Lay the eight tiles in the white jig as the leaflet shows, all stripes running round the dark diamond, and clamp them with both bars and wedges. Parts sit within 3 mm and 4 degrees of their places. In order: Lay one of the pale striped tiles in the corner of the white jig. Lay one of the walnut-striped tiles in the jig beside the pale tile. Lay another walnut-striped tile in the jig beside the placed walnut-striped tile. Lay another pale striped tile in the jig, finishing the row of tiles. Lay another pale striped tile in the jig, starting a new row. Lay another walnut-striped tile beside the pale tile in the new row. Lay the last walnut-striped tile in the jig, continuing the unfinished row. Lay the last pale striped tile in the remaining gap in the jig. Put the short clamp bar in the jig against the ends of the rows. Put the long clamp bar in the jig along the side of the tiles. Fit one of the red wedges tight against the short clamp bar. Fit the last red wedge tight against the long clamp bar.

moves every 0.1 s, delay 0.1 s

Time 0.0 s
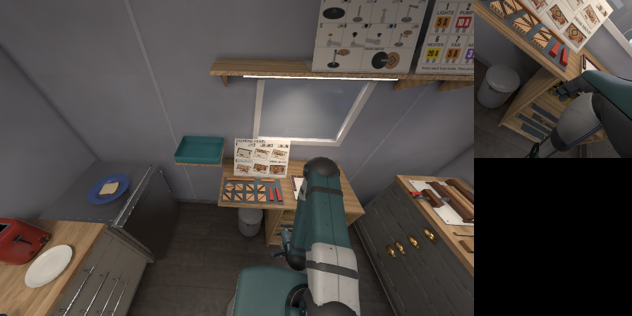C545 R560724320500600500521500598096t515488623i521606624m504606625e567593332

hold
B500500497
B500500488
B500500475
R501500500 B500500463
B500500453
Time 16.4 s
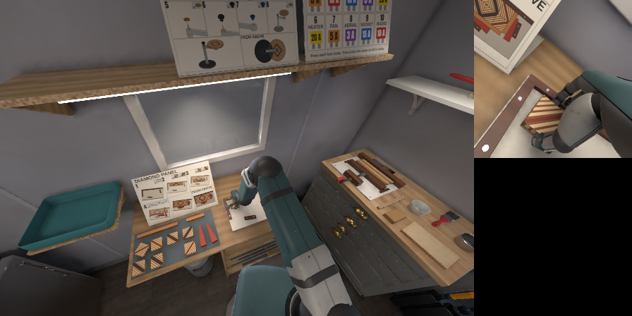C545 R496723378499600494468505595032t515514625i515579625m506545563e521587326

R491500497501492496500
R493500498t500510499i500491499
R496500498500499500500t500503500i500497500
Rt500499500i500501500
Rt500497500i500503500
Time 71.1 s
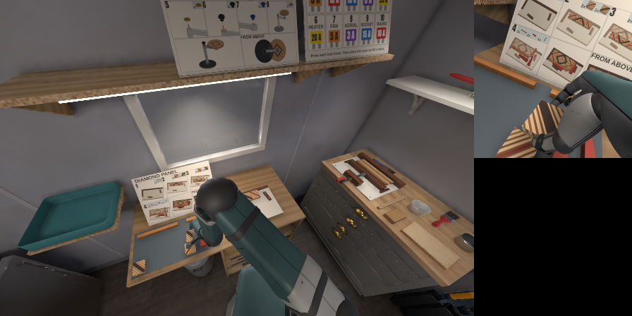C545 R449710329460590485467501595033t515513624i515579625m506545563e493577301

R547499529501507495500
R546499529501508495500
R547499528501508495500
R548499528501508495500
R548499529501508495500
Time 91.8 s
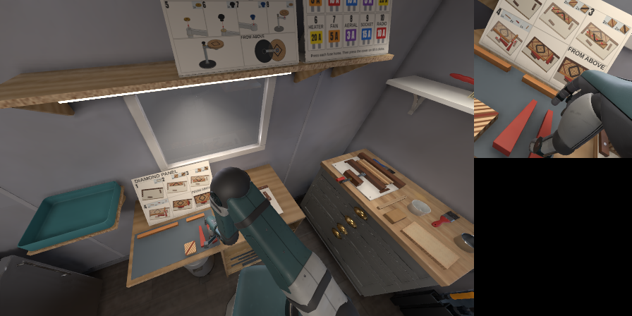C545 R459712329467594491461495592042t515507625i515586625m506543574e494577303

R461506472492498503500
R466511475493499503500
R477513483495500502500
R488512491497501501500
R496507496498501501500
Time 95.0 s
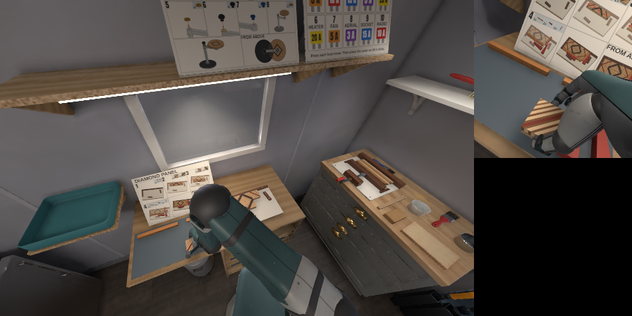C545 R447714320466592481460504591033t515512624i515577625m506544564e491577299

R543494527503505495500m500501499
R545498528502506495500i501488498
R546499528502507495500t501512499
R545498529502507495500
R546498529502507495500t501511499i501489499
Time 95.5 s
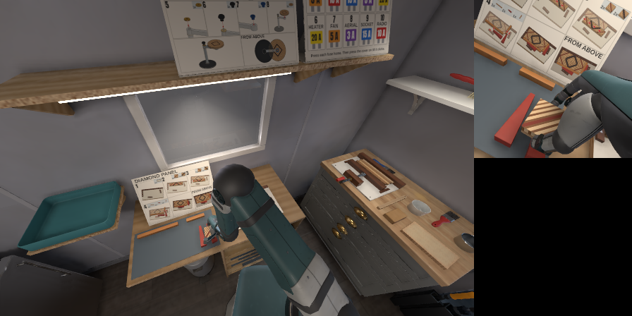C545 R471711335472595488470503595033t515512624i515577625m506545563e504573309

R546499529502507495500
R547499529502507495500t501512499
R547499529501507495500i501488498
R547499529501507494500
R547498530501506494500t501511499i501489498
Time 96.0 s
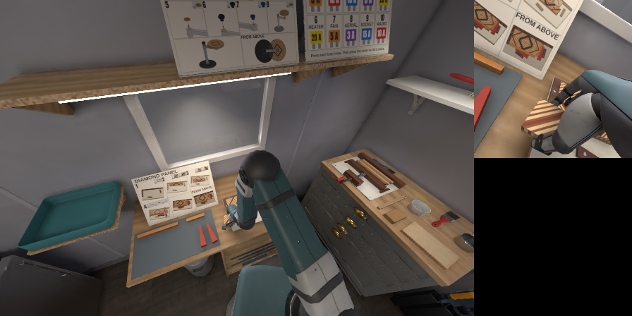C545 R493711349479597494482503598033t515512624i515578626m506545563e517572316

R547498530500506495500
R547499529500506495500
R547499529500506495500t500512499i501488499
R547499529500506495500t500513499
R547500529499505495500
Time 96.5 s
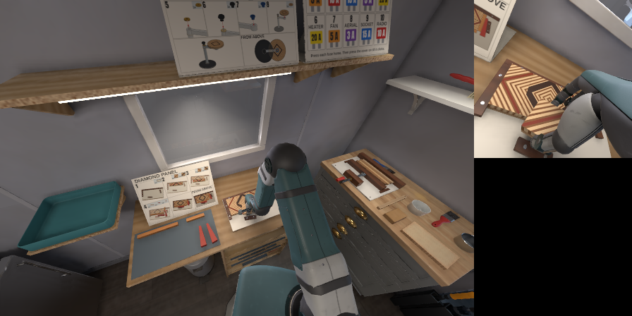C545 R518710365488599496494503600033t516512625i515578625m506545563e533571322

R544503527499504495500t500512499i501488498
R540507524500503495500
R529510517t500510499i501489498
R517511510500501498500i501490499
R508507504
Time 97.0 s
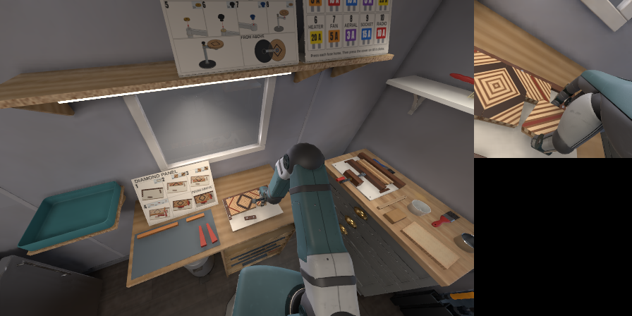C545 R539713379495600495501505600033t515512625i515578625m506545563e546576327

R503502500500500499500t501511499i501489499
R501499500
hold
R500500500
R500504500500500500500
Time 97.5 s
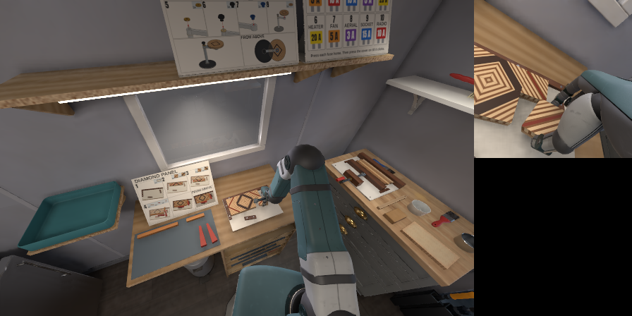C545 R541715379496600495501505600033t515512625i515578626m506545563e547577327

R499509501
R500514501t500510499i501490499
R502516500
R504514499500498498500
R504510499500496497500
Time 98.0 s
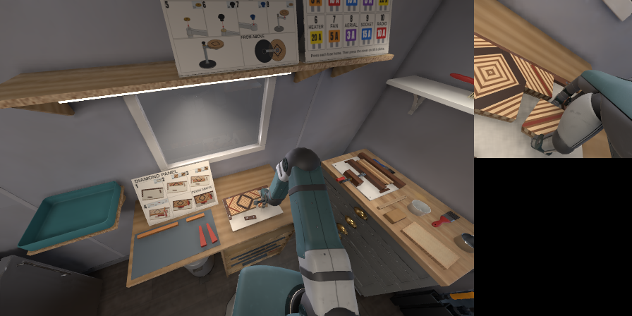C545 R542722379497600495500505600033t515513624i515578626m506545563e547583330

R500506498500492495500
R496503497501487492500
R493501497501485491500
R492501497501484491500
R492500497502484491500
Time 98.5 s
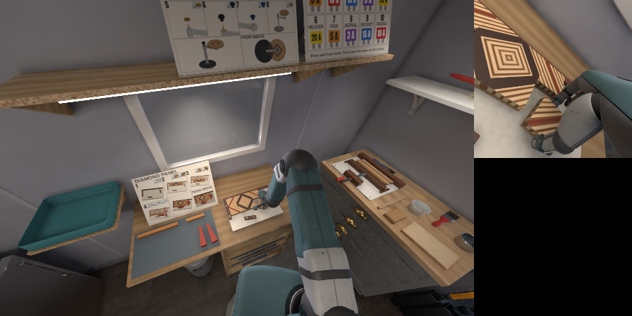C545 R540723378512599498478505597033t515513624i515578626m506545563e545584331

R492500496502485492500
R491500496502488494500
R492500496501492496500t501507499i501492499
R494500498t500503500i500497500
R496500499500499500500t500499500i500501500
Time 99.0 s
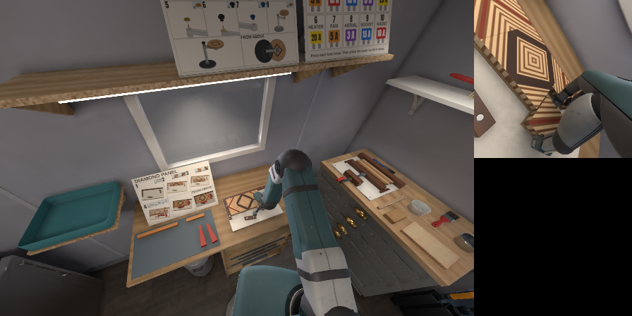C545 R536723377522597504460506592034t515512624i515578626m506545563e542584330

Rt500497500i500504500
Rt500496500i500505500
hold
Rt500499500i500504500m500499504
Rm500498507
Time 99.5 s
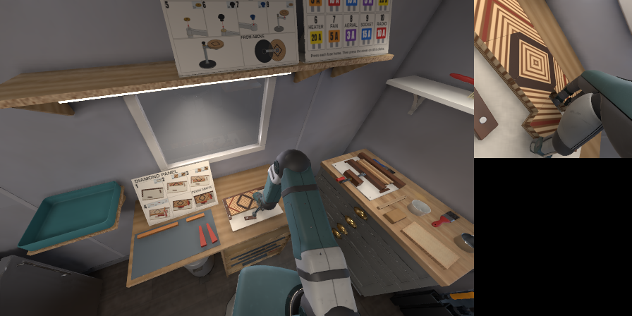C545 R536723377522597504460506592041t514508624i515584626m506544564e541584330

R500500500501500500500t501501500i501501500m500498507
R500499499504500500500m500500506
R501498498507500501500m500501504
R502497497512501502500m500501503
R503496497516501502500m500500502
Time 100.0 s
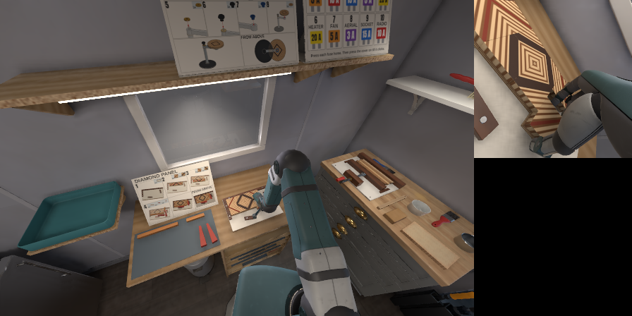C545 R536722376521597514461495592040t515509624i516585626m506544573e541585331

R505496498517501502500
R506497501515502502500
R503499503509501502500
R498500507
R495501509501500501500
